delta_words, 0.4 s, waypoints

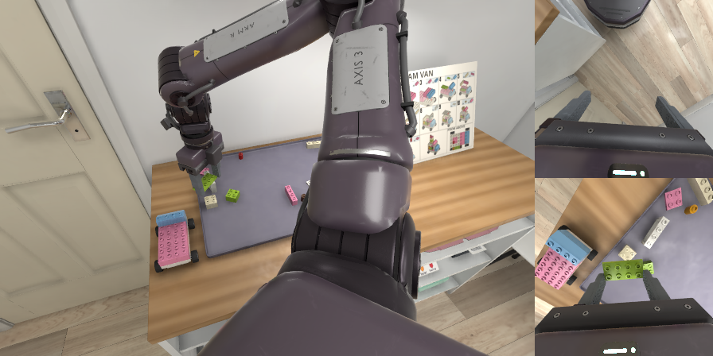R -148 434 448, 0 100 0, 42 0 91, 63. L -441 406 40, 0 100 0, -45 0 -89, 110. Base. Head -63 43. Camera 546, 0 69 73, 100 0 0

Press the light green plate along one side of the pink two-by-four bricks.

R left 17 up 1 near 76 ccw 25 close 10 L right 0 tipaway 0 B500500500
